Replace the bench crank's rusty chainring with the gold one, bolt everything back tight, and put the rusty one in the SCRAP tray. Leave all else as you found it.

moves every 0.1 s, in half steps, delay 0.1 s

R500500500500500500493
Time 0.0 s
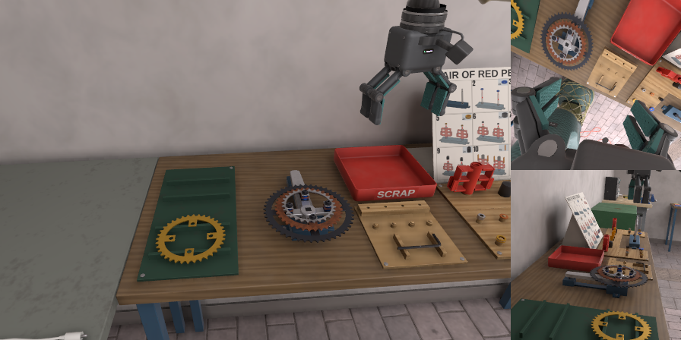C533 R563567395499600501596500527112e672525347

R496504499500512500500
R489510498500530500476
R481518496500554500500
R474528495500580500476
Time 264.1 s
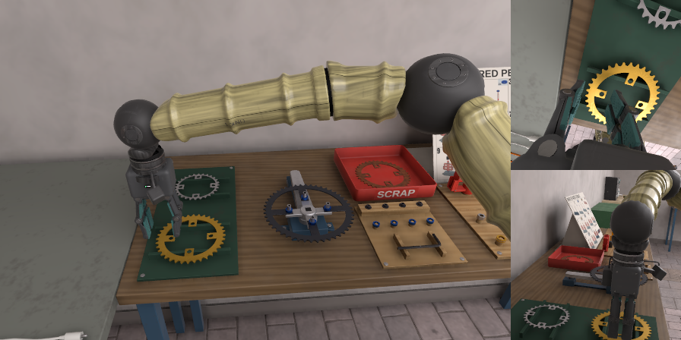C533 R447625389500600500600500508049e566551374

hold
hold
R502500500
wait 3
R500514498
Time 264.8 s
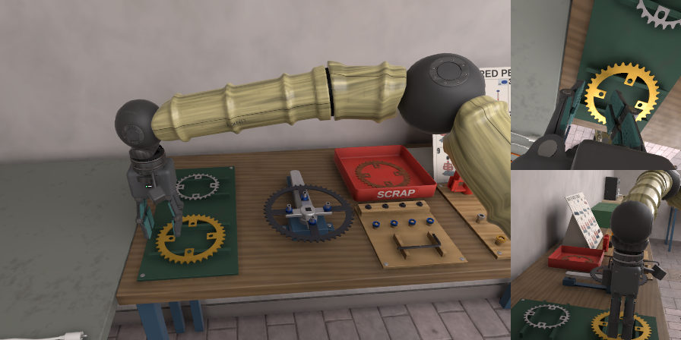C533 R448625389499600500600501508049e566551374

R500526498
R500532498502498500500
R502528500e498502500
R502518498
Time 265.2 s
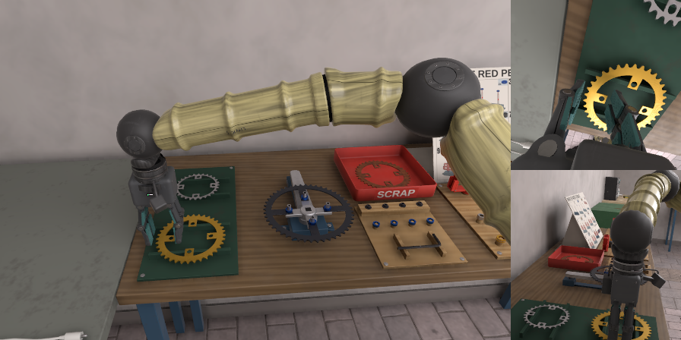C533 R447631388500600501600500509049e566553375

hold
hold
R500498500500500500460
R500498500500500500460
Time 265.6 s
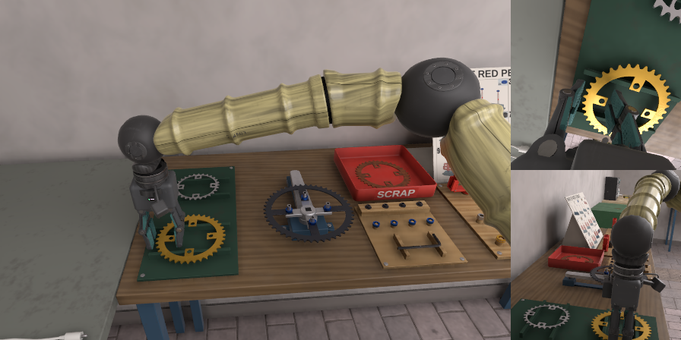C533 R448632388500600501600500509048e565553375

R500498500500500500460
R500500500500500500490
R500500500500500500490
R500500500500500500490
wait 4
R500472500
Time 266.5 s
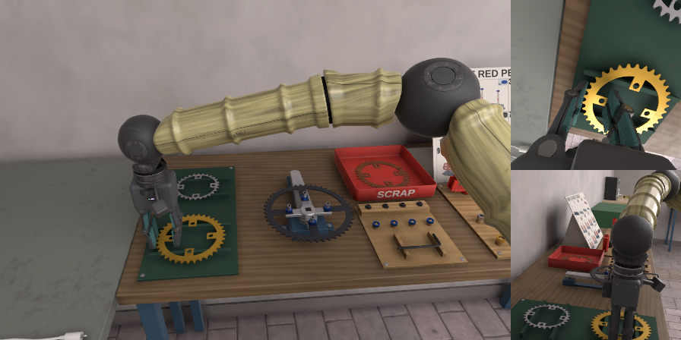C533 R448632388500600501600500509038e565553375

R500444500
R504428499
R510430500
R534446505500500500500
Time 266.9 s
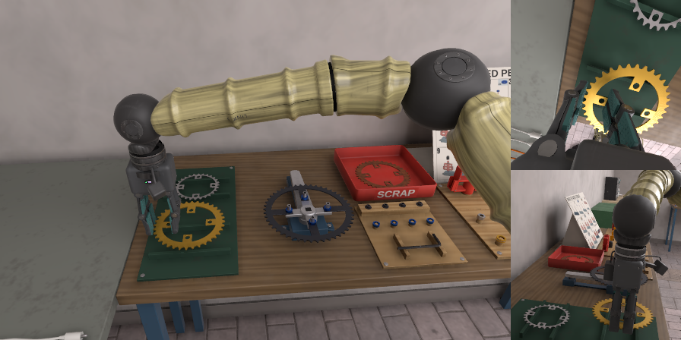C533 R448621388499600501600501509038e567549373

R564466511e562470505
R596484518e591472513
R615494521e609478520
R621498521e617484520
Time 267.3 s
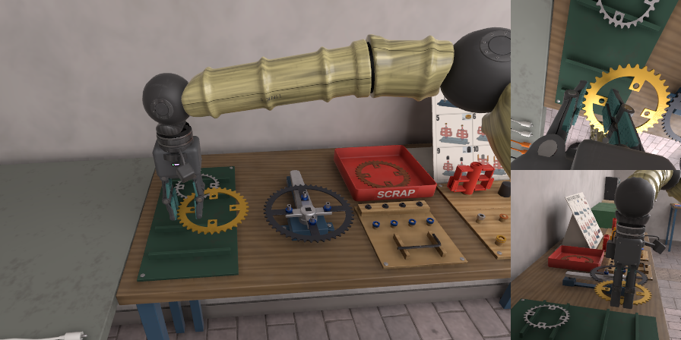C533 R464614391499600501600501509038e580543374

R623500523e615490514
R623500523e616494508
R623500523e615496504
R619500522
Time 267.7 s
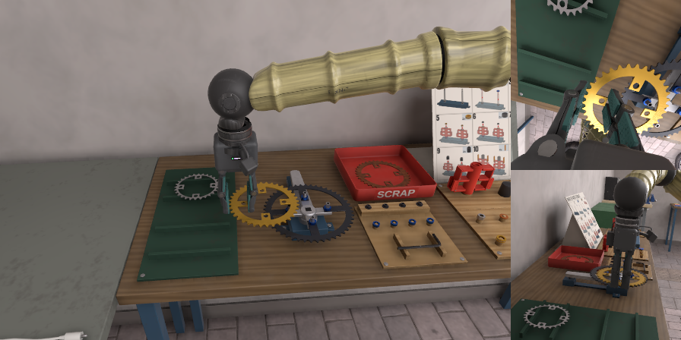C533 R491614396498600501600501509038e606540377

R609500520
R576510512
R540518508
R513516503
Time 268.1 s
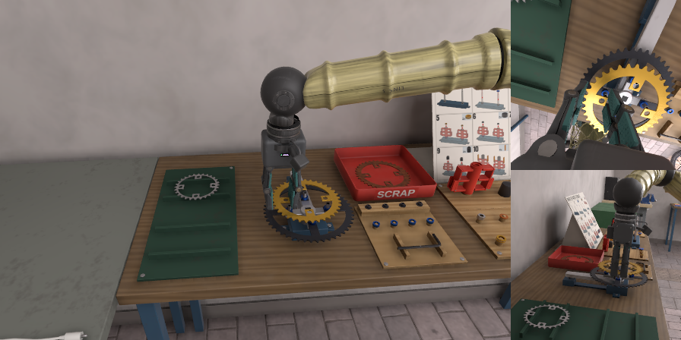C533 R511616400498600501600501509038e628541377

hold
hold
R500498500
hold
R500504500
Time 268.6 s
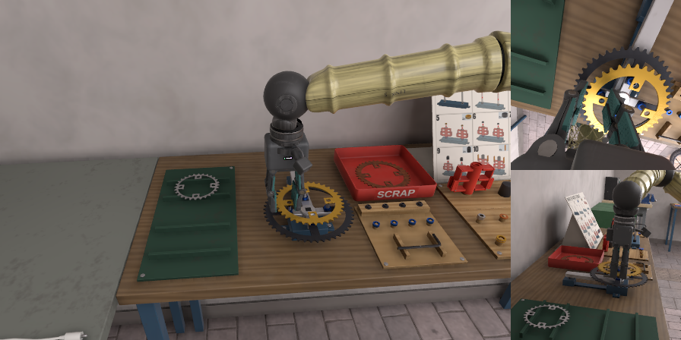C533 R512617400499600501600501509038e629542378

R500506500
R500508500
R500510498
R500510498
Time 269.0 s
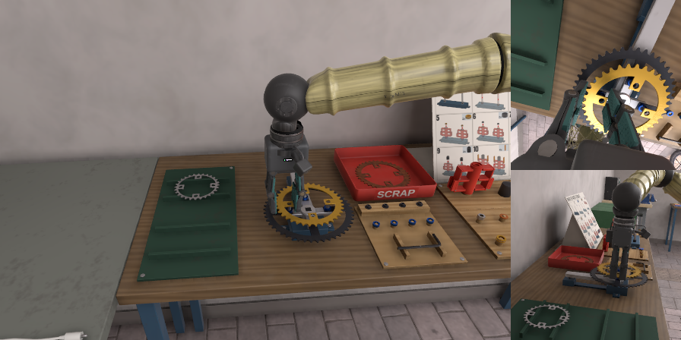C533 R512619400499600501600501509038e629542378

R500508500
R500508500
R500508500
R500506500
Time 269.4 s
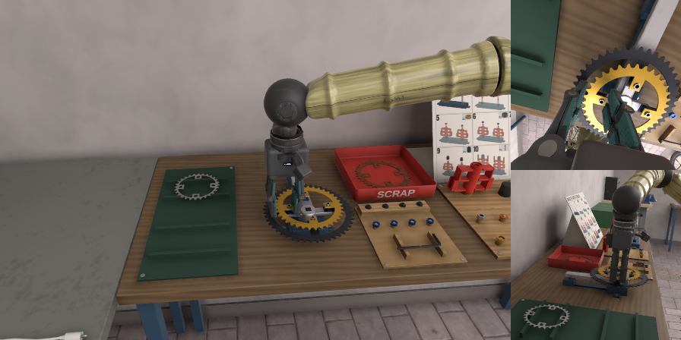C533 R512621400499600501600501509038e629543378

R500502500500500498500
hold
hold
R500500500500500500510
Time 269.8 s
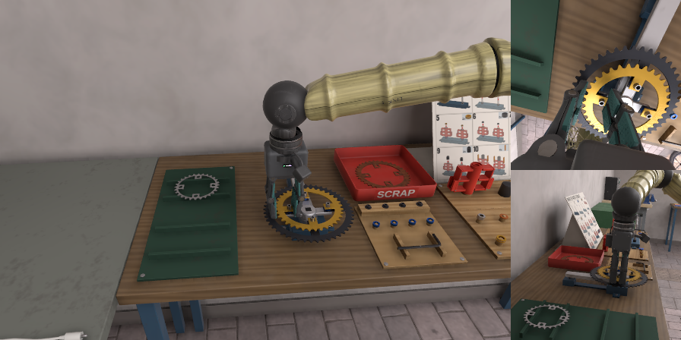C533 R512622400500600501600500509038e629543379

R500498500
hold
R500494500
R502476500
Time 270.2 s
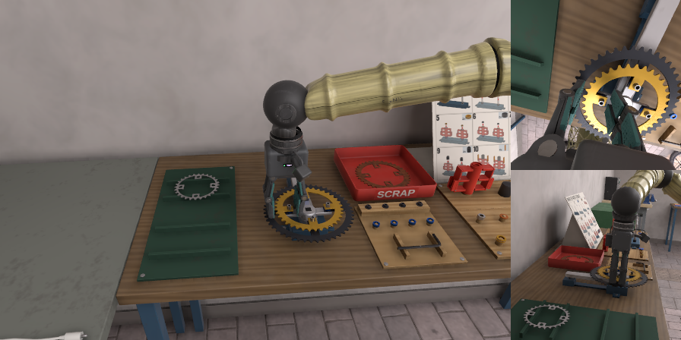C533 R512621400500600501600500509049e629543379

R510460500500500500495
R537464500
R570482503500500500489
R600494507
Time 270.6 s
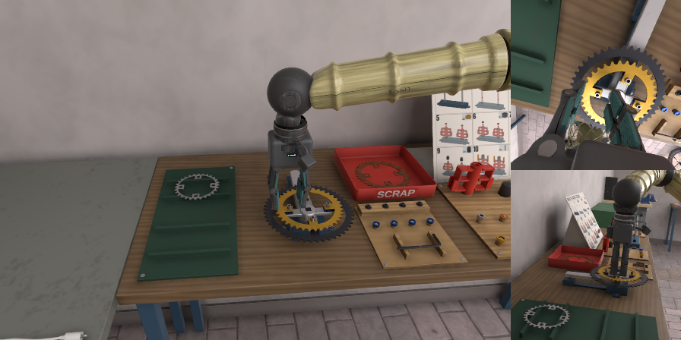C533 R516615400500600501600500509043e633541377

R616498508500500500494
R622498507500500500500e616512467
R622500507500500500494
R620500507
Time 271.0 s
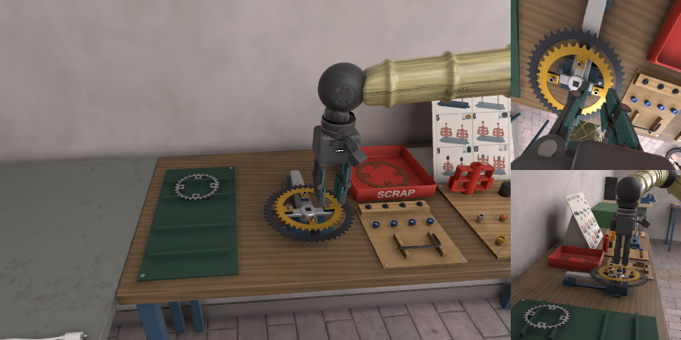C533 R540614402499600501600501509031e656544371

R610506507
R577526506
R542546503
R515558501
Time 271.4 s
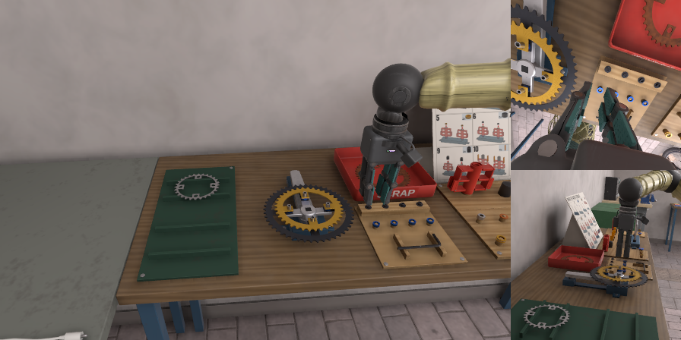C533 R562617404498600502600502509025e676550365

R504554499
R500532498
hold
R498500498
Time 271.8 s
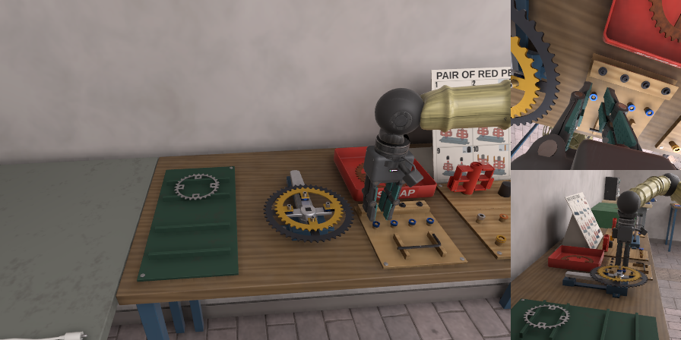C533 R565627404499600501600501509024e678554366

hold
hold
hold
R500510500
R500520500
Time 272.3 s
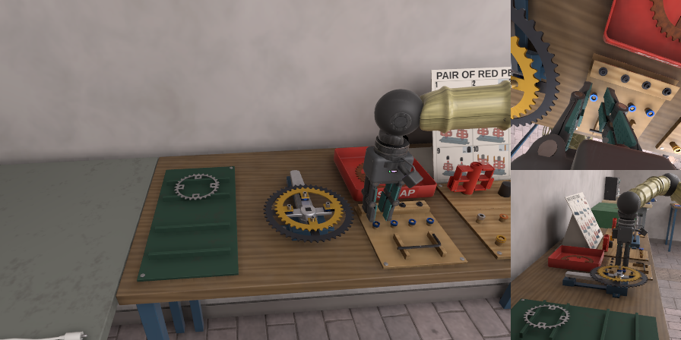C533 R564627404499600501600501509025e678554366

R500526498498502500500
R498522498
R498512500500500500500
R500504500
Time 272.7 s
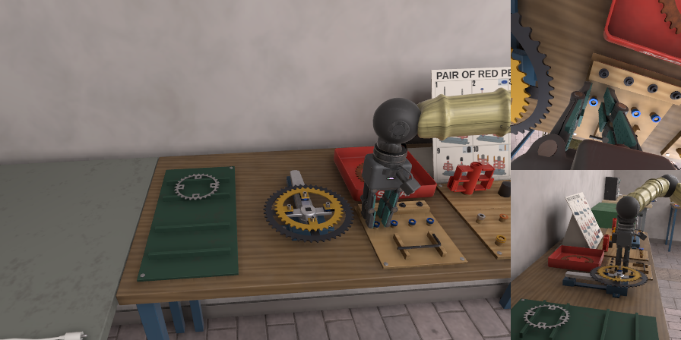C533 R564632404499600500600501508025e678556367

hold
hold
R498498500500500500475
hold
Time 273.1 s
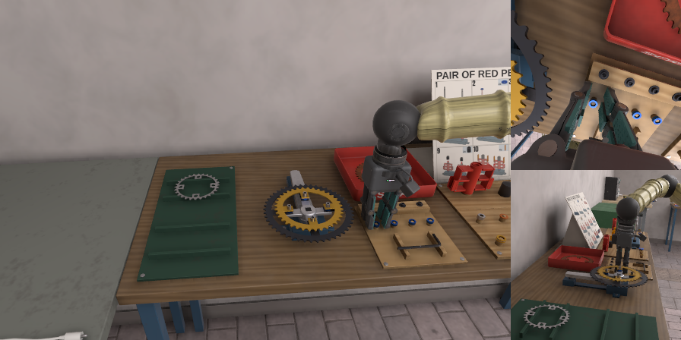C533 R564633404499600501600501508025e678556367

hold
hold
hold
hold
R500486498
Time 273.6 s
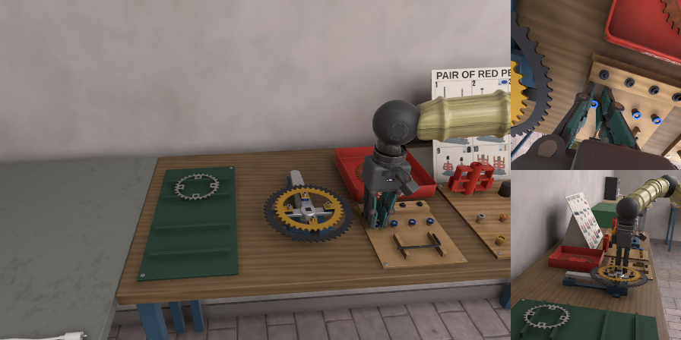C533 R564633404499600501600501508014e678556367

R500468498
R500446500
R498434498
R489434498
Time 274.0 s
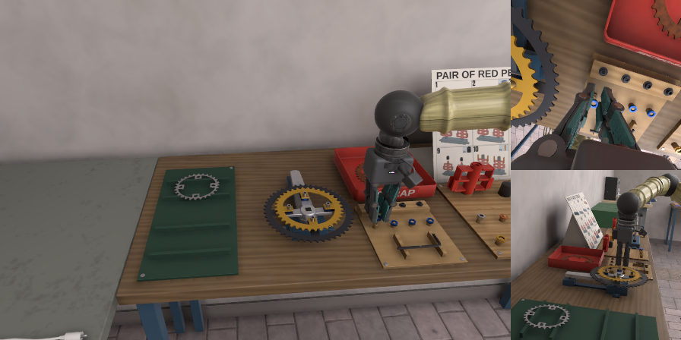C533 R564626404499600501600501508014e678554366

R476444501
R444466504
R413488504
R395498506
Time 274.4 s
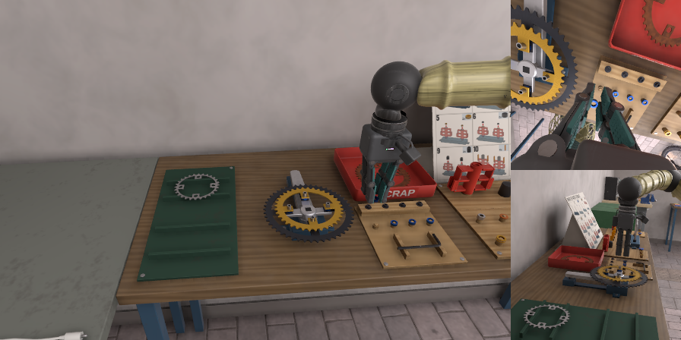C533 R558614404499600500600501508014e672548366

R396500504502500500500
R427508501
R460514502
R484510503
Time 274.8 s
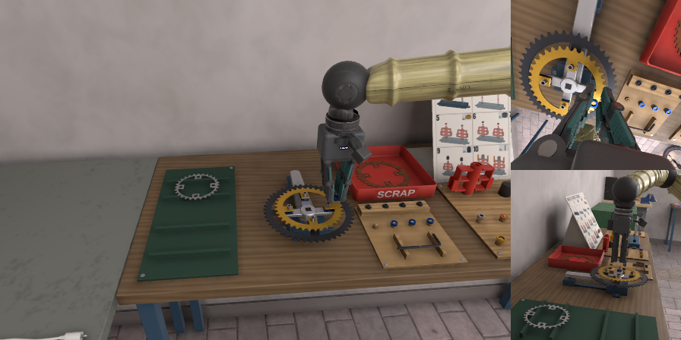C533 R538615405501600501600499509014e653543372

R496504501
hold
hold
hold
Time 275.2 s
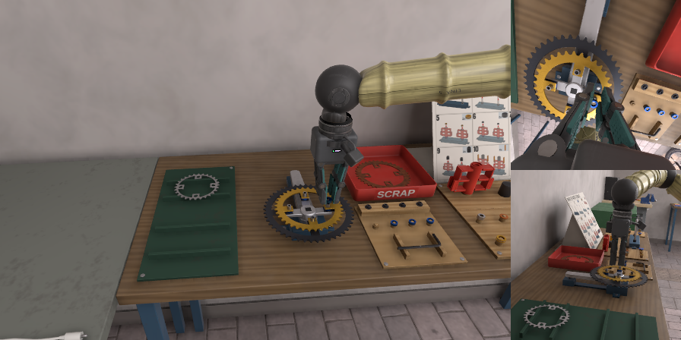C533 R536616405500600501600500508014e651544373

R500504500
R500508500
R500510500
R500508500
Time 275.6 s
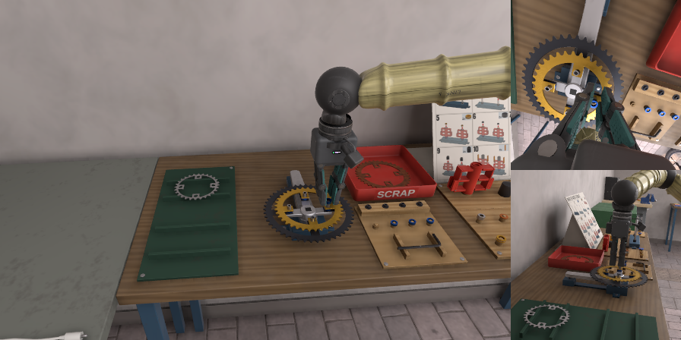C533 R536617405500600501600500508014e651544374

R500508498
R500508498
R500506500
R500506500
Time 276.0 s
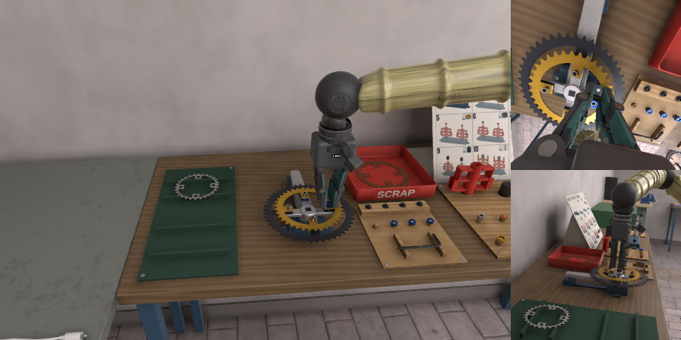C533 R536619405500600501600500508014e651545374

hold
hold
hold
R498498500500500500510
R498496500500500500509
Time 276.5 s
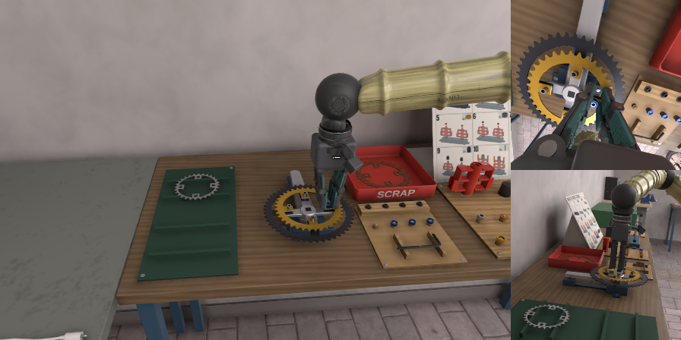C533 R536620405500600501600500508014e651545374

hold
R500496500
R504480499
R514466499
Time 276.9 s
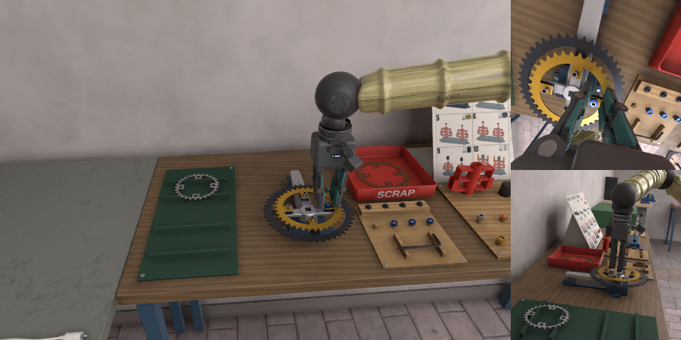C533 R536619405500600501600500508023e651545374

R542472497
R575488498
R604498500
R616500498
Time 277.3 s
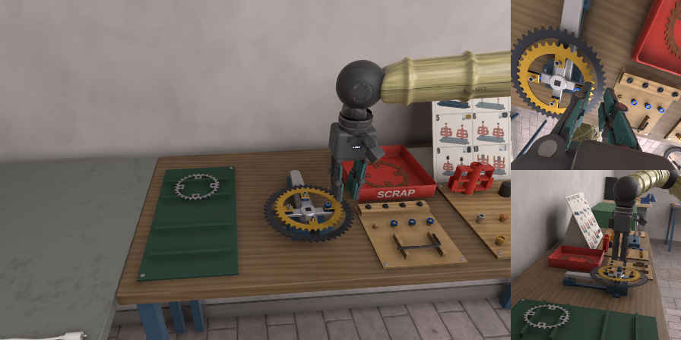C533 R548614405499600501600501508023e660545370

R614502496
R602506499
R571526499
R538546498
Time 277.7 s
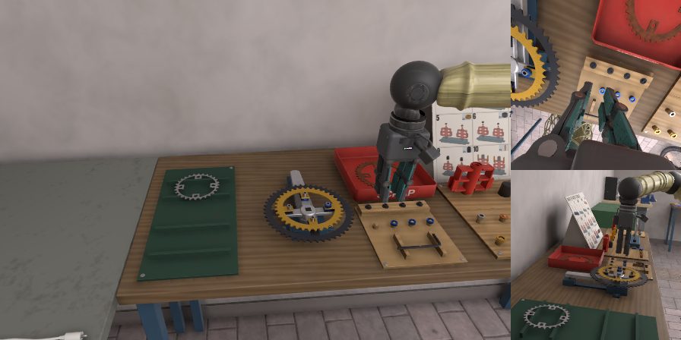C533 R572616405499600501600501508023e682551361

R512556499
R502554500
R500534500
hold
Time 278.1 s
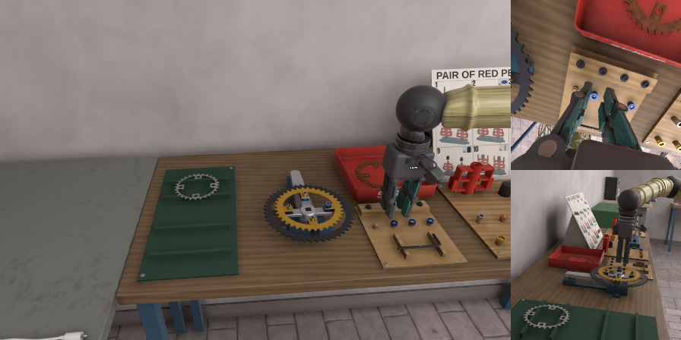C533 R575627405500600501600500508023e687557361

hold
hold
hold
hold
R498510498
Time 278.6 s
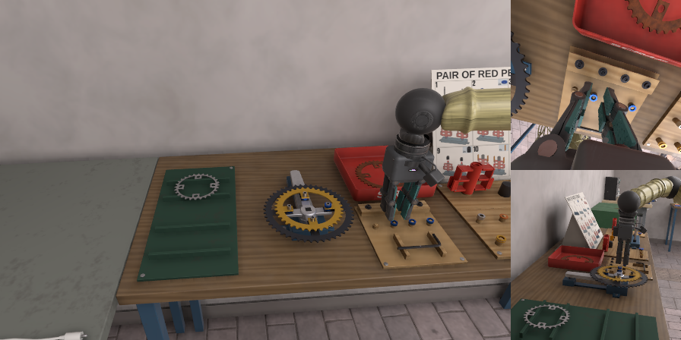C533 R575627405500600501600500508023e687557361

R498522498
R500526500
R500522498
R500512498
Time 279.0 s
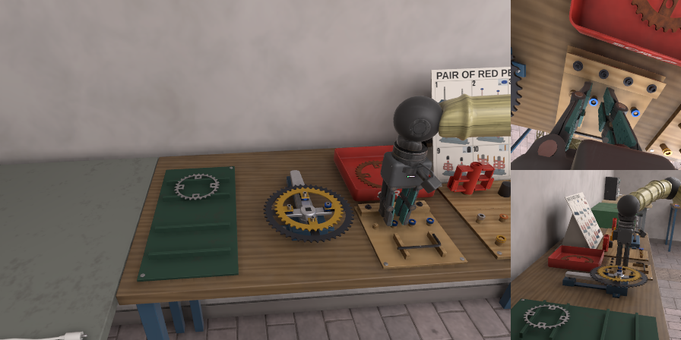C533 R575632405500600501600500508023e687558362

hold
hold
R500500500500500500477
hold
hold
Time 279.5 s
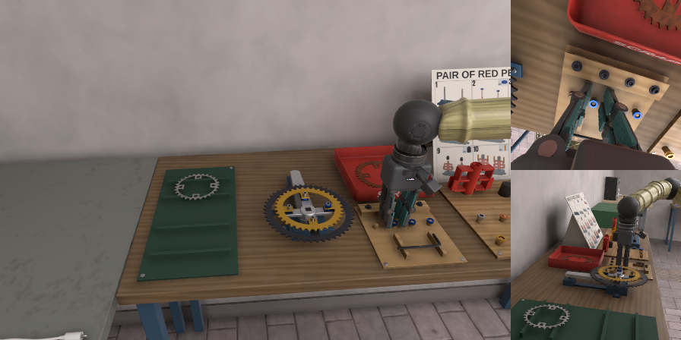C533 R575633405500600501600500508023e687559363

hold
hold
hold
R498484498
R498468498
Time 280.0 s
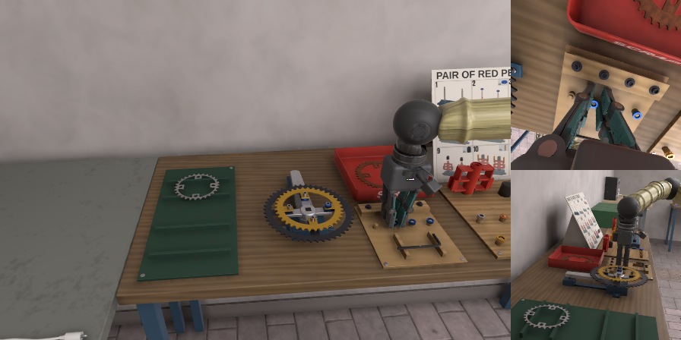C533 R575633405500600501600500508014e687559363

R500448498
R500436500
R492434502
R480442504
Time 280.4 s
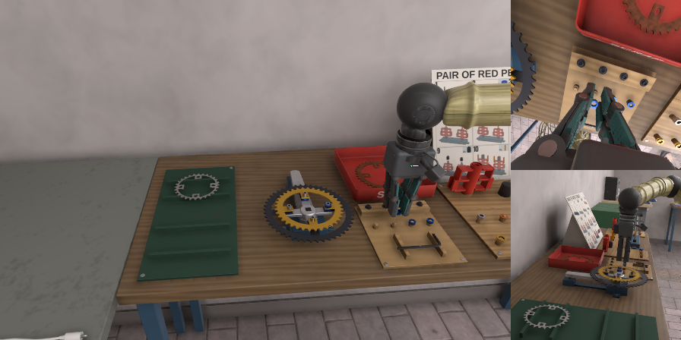C533 R575623404499600501600500509014e687555360

R451466508
R421484515
R398496522
R390500523
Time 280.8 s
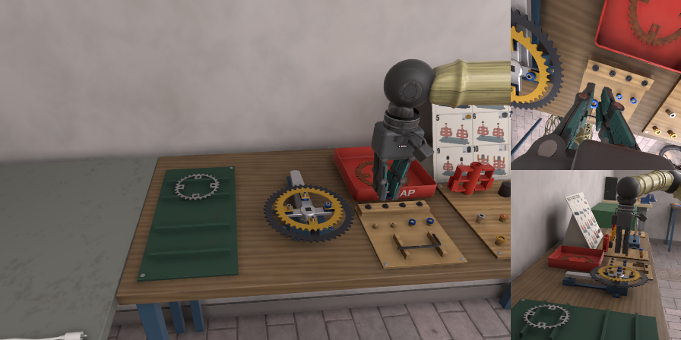C533 R565614406500600501600500508014e677549364

R388500522
R388500522
R392500521
R400502521
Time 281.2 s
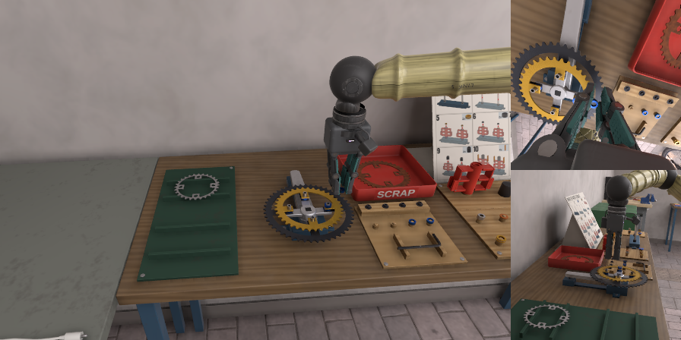C533 R541614411500600500600500508014e654545373

R430508515
R461512508
R486508503
hold
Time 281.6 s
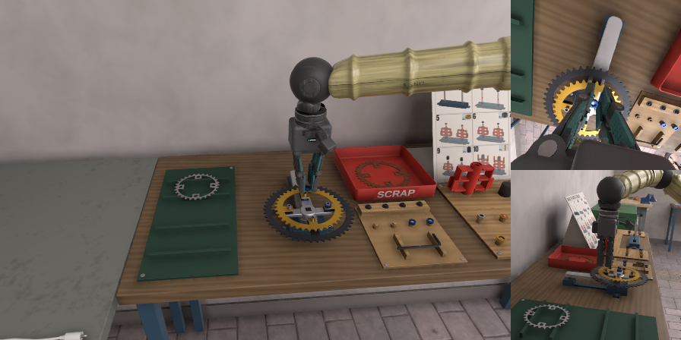C533 R525616414500600501600500508014e638544377

R500500500
hold
hold
R500504500
R500508500
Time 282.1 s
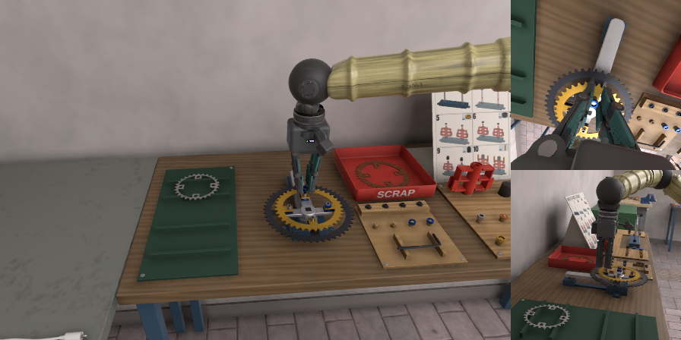C533 R524616415499600501600500509014e638545378

R500510500
R500508500
R500506498
R500508498
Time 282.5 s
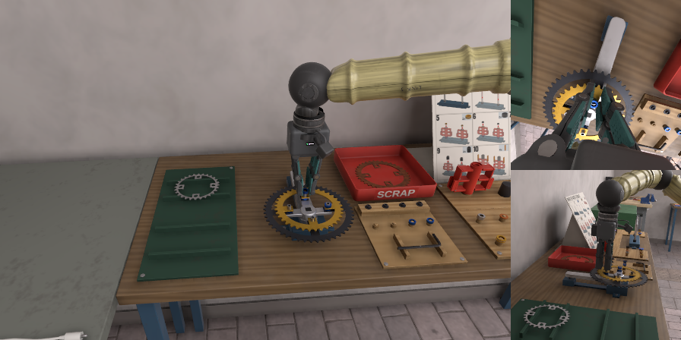C533 R524618415500600501600500509014e638545378

R500508500
R500506500
R500504500
hold
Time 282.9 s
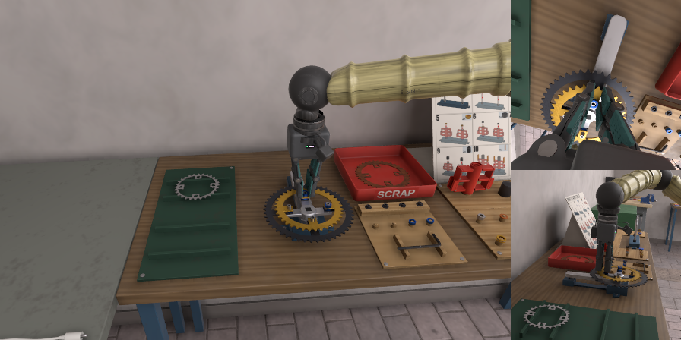C533 R524619415500600501600500509014e638546378

hold
hold
R498498498500500500510
R498496498500500500509
R500498500
